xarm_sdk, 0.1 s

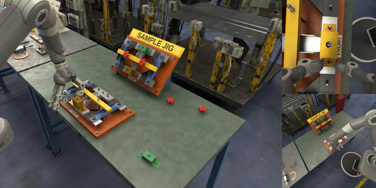R 526 -59 77, -13 -29 -95, -91 41 0, 22, tips 0 -24 158, 30 118 163, 0 21 160, -30 118 163. Base. Camera -210 -727 812, 75 29 -60, 37 -93 1
arm.set_servo_cartesian([526.4, -59.1, 76.8, -180.0, -18.5, -114.1])
arm.set_gripper_position(124)
arm.move_thumb(0.0, -24.2, 157.9)
arm.move_index(30.3, 117.6, 163.2)
arm.move_middle(0.0, 21.4, 160.0)
arm.move_ring(-30.3, 118.0, 162.9)
base.move(0.0, 0.0, 0.0)

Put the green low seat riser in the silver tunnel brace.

arm.set_servo_cartesian([526.1, -59.3, 86.7, -180.1, -18.5, -114.1])
arm.move_thumb(0.0, -24.0, 157.9)
arm.move_index(30.3, 120.8, 160.0)
arm.move_middle(0.0, 21.1, 159.9)
arm.move_ring(-30.3, 125.2, 156.7)
base.move(-0.1, 0.0, 0.0)
